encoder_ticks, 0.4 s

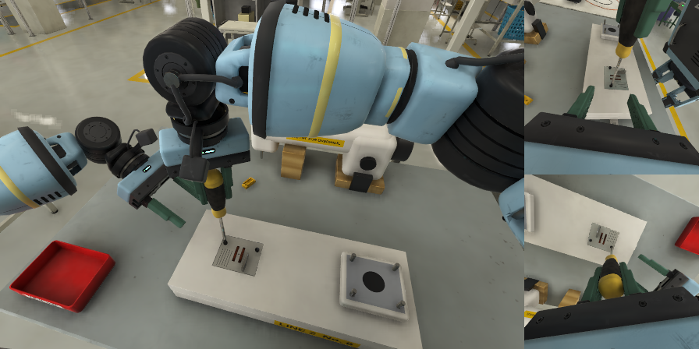R joints 121 -5 -87 81 -80 93 -118, 419 111 224, 0 1 -100, -40 92 1, 29. L joints 83 55 -69 94 132 -75 99, 447 182 138, -28 -80 -53, -95 32 1, 60. Torso joints 458. Base. Head 6 45. Camera 162 8 528, 71 7 -70, 10 -99 0
3422,1993,1053,2968,1139,3105,710,29,2993,2674,1262,3121,3549,1197,3178,60,458,0,0,2048,2113,2555

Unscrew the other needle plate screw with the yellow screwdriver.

3420,1992,1071,2964,1135,3122,519,0,2993,2675,1262,3122,3549,1197,3178,60,458,0,0,2048,2114,2556
